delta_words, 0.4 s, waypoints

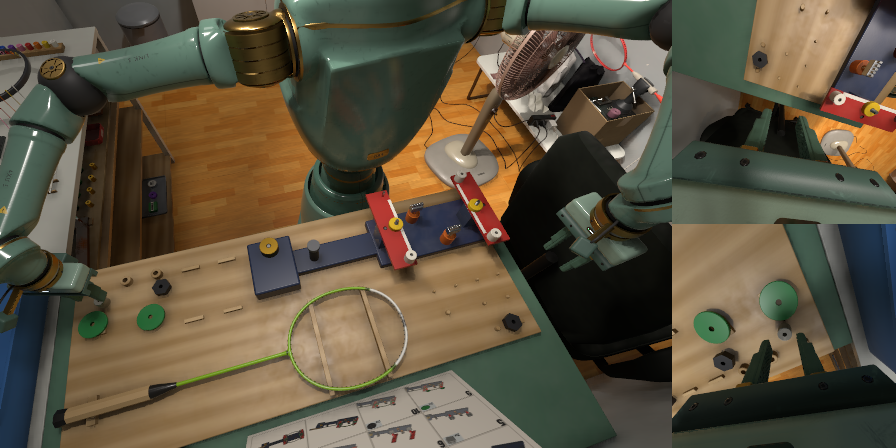R -483 663 198, 0 100 1, -100 0 -1, 35. L 430 536 244, 1 100 1, -36 -1 93, 35. Base. Camera 733, 3 87 49, 100 -3 0

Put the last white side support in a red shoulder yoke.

R down 17 away 1 cw 6 L right 8 down 5 near 11 tipaway 0 B500500500
